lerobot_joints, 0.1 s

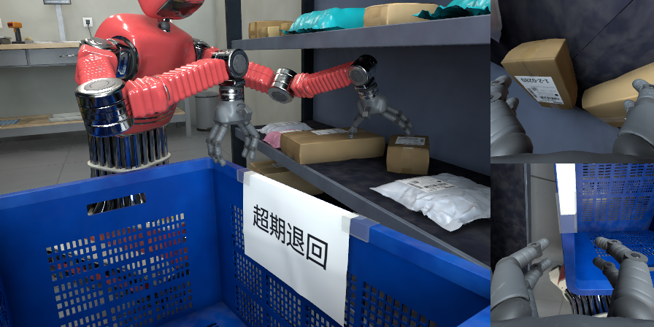R joints 102 47 -67 122 -100 103 14, 540 -185 514, 0 0 -100, -53 -85 -1, 70, tips 18 -43 146, 18 43 146, -18 43 146, -18 -43 146. L joints 100 15 -45 55 22 -102 13, 837 288 499, 21 39 -90, -98 13 -17, 126, tips 18 93 133, 18 -93 134, -18 -93 134, -18 91 135. Torso joints 11. Camera 1031 -1088 785, -44 86 -27, 90 44 -3
{"right_j1.pos": 101.6, "right_j2.pos": 46.6, "right_j3.pos": -67.5, "right_j4.pos": 122.4, "right_j5.pos": -99.5, "right_j6.pos": 102.7, "right_j7.pos": 13.8, "right_grip.pos": 55, "right_thumb_x.pos": 18.4, "right_thumb_y.pos": -43.0, "right_thumb_z.pos": 146.3, "right_index_x.pos": 18.4, "right_index_y.pos": 42.7, "right_index_z.pos": 146.5, "right_middle_x.pos": -18.4, "right_middle_y.pos": 42.7, "right_middle_z.pos": 146.5, "right_ring_x.pos": -18.4, "right_ring_y.pos": -42.7, "right_ring_z.pos": 146.5, "left_j1.pos": 99.8, "left_j2.pos": 15.1, "left_j3.pos": -45.2, "left_j4.pos": 55.2, "left_j5.pos": 21.7, "left_j6.pos": -101.7, "left_j7.pos": 13.4, "left_grip.pos": 100, "left_thumb_x.pos": 18.4, "left_thumb_y.pos": 93.0, "left_thumb_z.pos": 133.4, "left_index_x.pos": 18.4, "left_index_y.pos": -93.4, "left_index_z.pos": 134.3, "left_middle_x.pos": -18.4, "left_middle_y.pos": -92.6, "left_middle_z.pos": 134.2, "left_ring_x.pos": -18.4, "left_ring_y.pos": 91.4, "left_ring_z.pos": 134.7, "t1.pos": 11.2}

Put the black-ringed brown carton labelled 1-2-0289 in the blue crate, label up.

{"right_j1.pos": 100.2, "right_j2.pos": 46.3, "right_j3.pos": -70.1, "right_j4.pos": 121.7, "right_j5.pos": -102.1, "right_j6.pos": 100.8, "right_j7.pos": 12.8, "right_grip.pos": 46, "right_thumb_x.pos": 18.4, "right_thumb_y.pos": -36.0, "right_thumb_z.pos": 145.3, "right_index_x.pos": 18.4, "right_index_y.pos": 32.7, "right_index_z.pos": 145.5, "right_middle_x.pos": -18.4, "right_middle_y.pos": 32.7, "right_middle_z.pos": 145.5, "right_ring_x.pos": -18.4, "right_ring_y.pos": -32.7, "right_ring_z.pos": 145.5, "left_j1.pos": 101.8, "left_j2.pos": 13.6, "left_j3.pos": -44.8, "left_j4.pos": 49.5, "left_j5.pos": 22.6, "left_j6.pos": -100.8, "left_j7.pos": 11.8, "left_grip.pos": 100, "left_thumb_x.pos": 18.4, "left_thumb_y.pos": 93.1, "left_thumb_z.pos": 133.3, "left_index_x.pos": 18.4, "left_index_y.pos": -92.7, "left_index_z.pos": 133.9, "left_middle_x.pos": -18.4, "left_middle_y.pos": -92.7, "left_middle_z.pos": 133.9, "left_ring_x.pos": -18.4, "left_ring_y.pos": 92.7, "left_ring_z.pos": 133.7, "t1.pos": 11.3}
